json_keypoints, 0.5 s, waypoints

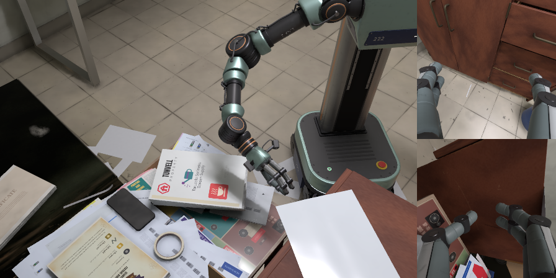R 566 -450 745, 72 59 -37, 39 10 92, 28, tips 0 -23 146, 12 22 146, -12 22 147. L 627 252 716, 77 -40 -50, -42 -91 8, 126, tips 0 75 145, 12 -74 147, -12 -74 147. Camera 1252 -683 1760, -66 2 -75, 6 100 -3
{"right": {"points": [479.9, -520.3, 788.4, 557.2, -452.0, 722.6, 575.6, -447.3, 766.4], "thumb": [0.0, -22.9, 145.6], "index": [11.5, 21.8, 146.4], "middle": [-11.5, 22.0, 146.6]}, "left": {"points": [534.6, 299.6, 776.0, 596.7, 185.7, 722.1, 657.3, 318.1, 710.2], "thumb": [0.0, 75.2, 145.4], "index": [11.5, -74.1, 146.5], "middle": [-11.5, -74.1, 146.5]}}

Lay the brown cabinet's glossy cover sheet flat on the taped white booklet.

{"right": {"points": [537.4, -598.5, 894.6, 626.6, -533.0, 842.5, 636.2, -526.6, 888.4], "thumb": [0.0, -23.0, 145.6], "index": [11.5, 21.1, 146.4], "middle": [-11.5, 21.8, 146.5]}, "left": {"points": [534.5, 299.8, 775.7, 596.7, 185.9, 722.0, 657.4, 318.3, 710.0]}}
